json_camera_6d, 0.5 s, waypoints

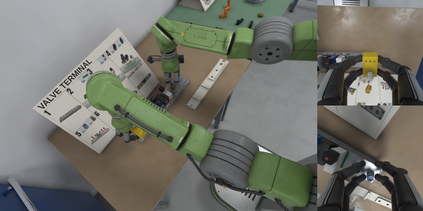R 66 -121 797, 18 47 86, 10 -88 46, 19, tips 18 -17 147, 18 18 147, -18 18 146, -18 -18 146. L -76 83 626, 18 47 86, -60 75 -28, 28, tips 18 22 146, 18 -22 145, -18 -22 146, -18 22 146. Base. Camera 699, -18 -47 -86
{"right": {"position": [0.066, -0.121, 0.797], "rotation": [-0.979, 0.002, 0.206, 0.095, -0.883, 0.461], "gripper": 0.019, "thumb": [0.018, -0.017, 0.147], "index": [0.018, 0.018, 0.147], "middle": [-0.018, 0.018, 0.146], "ring": [-0.018, -0.018, 0.146]}, "left": {"position": [-0.076, 0.083, 0.626], "rotation": [0.781, 0.463, -0.419, -0.597, 0.751, -0.282], "gripper": 0.028, "thumb": [0.018, 0.022, 0.146], "index": [0.018, -0.022, 0.145], "middle": [-0.018, -0.022, 0.146], "ring": [-0.018, 0.022, 0.146]}, "base": [0.000, 0.000, 0.000]}

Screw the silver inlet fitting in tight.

{"right": {"position": [0.066, -0.121, 0.797], "rotation": [-0.978, 0.004, 0.206, 0.094, -0.882, 0.463], "gripper": 0.007, "thumb": [0.018, -0.011, 0.147], "index": [0.018, 0.012, 0.147], "middle": [-0.018, 0.013, 0.146], "ring": [-0.018, -0.014, 0.146]}, "left": {"position": [-0.076, 0.082, 0.626], "rotation": [0.781, 0.463, -0.419, -0.597, 0.751, -0.282], "gripper": 0.012, "thumb": [0.018, 0.000, 0.138], "index": [0.019, 0.010, 0.130], "middle": [-0.017, 0.010, 0.131], "ring": [-0.017, -0.010, 0.131]}, "base": [0.000, 0.001, 0.001]}
